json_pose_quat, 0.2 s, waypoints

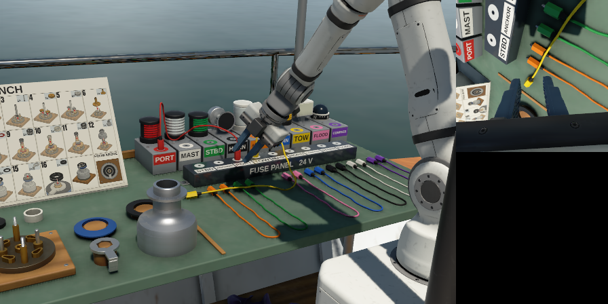R 576 119 974, 45 32 -83, -76 -35 -55, 28. Camera -517 771 1429, 82 -46 -34, -48 -88 3
{"arm": {"position": [0.576, 0.119, 0.974], "rotation": [0.267, -0.814, 0.503, -0.114], "gripper": 0.028}}

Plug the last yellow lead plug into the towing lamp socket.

{"arm": {"position": [0.579, 0.153, 0.967], "rotation": [0.308, -0.745, 0.592, 0.026]}}
